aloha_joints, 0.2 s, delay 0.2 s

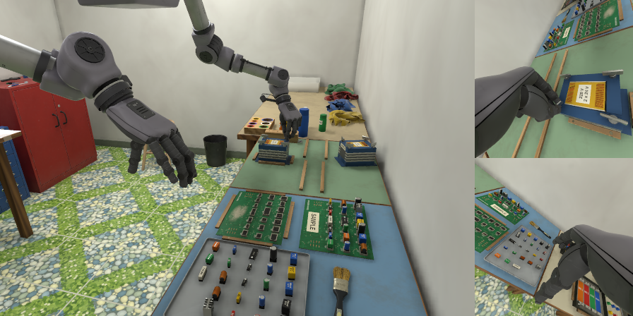R joints -67 54 136 -18 -39 68, 220 -350 1069, 0 0 -100, 100 0 0, 96, tips 15 -12 123, 26 105 124, 5 106 125, -16 106 122, -40 102 103. L joints -6 35 75 74 -57 -75, 362 440 876, 0 1 -100, -65 76 0, 0, tips 15 -39 124, 21 -54 126, 5 -52 124, -12 -41 61, -27 -39 55. Torso joints 686. Base. Camera 497 -810 1316, -25 88 -40, 96 27 -2
[-0.097, 0.606, 1.312, 1.288, -0.991, -1.310, 0.00, 0.015, -0.039, 0.124, 0.021, -0.054, 0.126, 0.005, -0.052, 0.124, -0.012, -0.041, 0.061, -0.027, -0.039, 0.055, -1.162, 0.947, 2.366, -0.311, -0.684, 1.179, 1.00, 0.015, -0.012, 0.123, 0.026, 0.105, 0.124, 0.005, 0.106, 0.125, -0.016, 0.106, 0.122, -0.040, 0.102, 0.103, 0.686, 0.000, 0.000, 0.000]

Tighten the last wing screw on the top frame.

[0.299, 0.494, 0.859, 1.050, -1.587, -2.173, 0.00, 0.017, -0.057, 0.117, 0.020, -0.040, 0.120, 0.005, -0.047, 0.121, -0.012, -0.042, 0.059, -0.027, -0.039, 0.055, -1.164, 0.950, 2.367, -0.312, -0.685, 1.183, 1.00, 0.015, -0.012, 0.123, 0.026, 0.105, 0.124, 0.005, 0.106, 0.125, -0.016, 0.106, 0.122, -0.040, 0.102, 0.103, 0.686, 0.000, 0.000, 0.000]
